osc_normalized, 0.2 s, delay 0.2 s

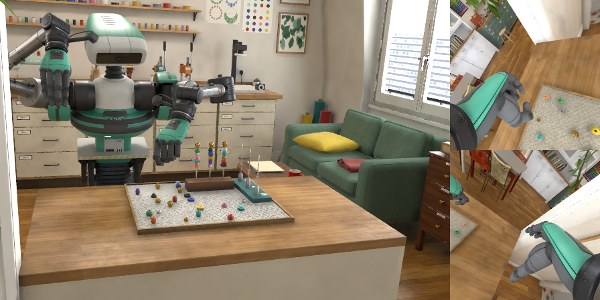R 575 -176 357, 0 0 -100, 100 0 0, 96, tips 15 -12 123, 21 106 124, 4 106 125, -13 107 122, -28 104 102. L 659 97 180, -1 0 -100, -75 66 1, 10, tips 17 -29 106, 18 -65 108, 6 -43 74, -10 -40 66, -21 -39 59. Base. Camera 1923 -144 563, -92 30 -25, 30 95 5

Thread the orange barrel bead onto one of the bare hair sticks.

[0.000, 0.000, 0.000, 0.000, 0.000, 0.000, -1.00, 0.000, 0.000, 0.000, 0.000, 0.000, 0.000, 0.000, 0.000, 0.000, 0.000, 0.000, 0.000, 0.000, 0.000, 0.000, 0.020, -0.031, -0.244, 0.008, -0.004, -0.014, 0.76, 0.000, 0.000, 0.000, 0.000, 0.000, 0.000, 0.000, 0.000, 0.000, 0.000, 0.000, 0.000, 0.000, 0.000, 0.000, 0.000, 0.000, 0.000]
